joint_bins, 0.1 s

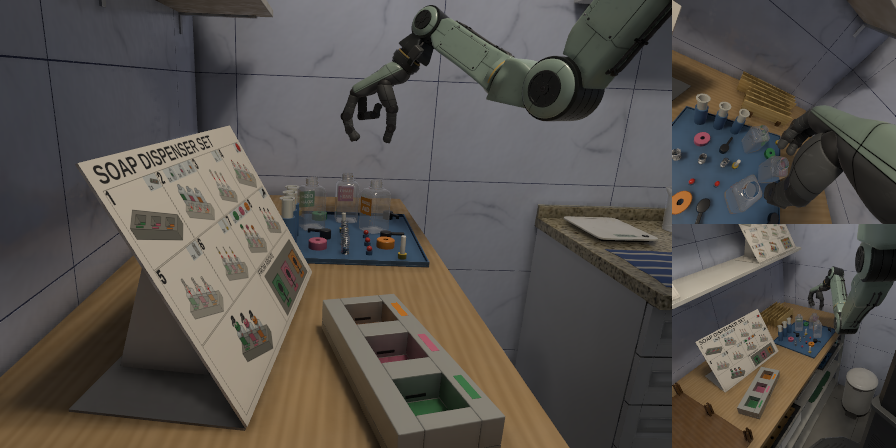R joints 35 28 88 21 -86 -32, 651 -290 232, -1 1 -100, 100 3 -1, 59, tips 20 13 149, 30 90 150, 8 91 150, -14 48 80. Torso joints 769. Base. Camera 295 766 341, 36 -89 -28, -92 -39 4

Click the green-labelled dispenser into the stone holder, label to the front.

124 134 113 130 135 122 101 128 131 128 128 128 128 128 126 128 128 128 128 128 128 128 128
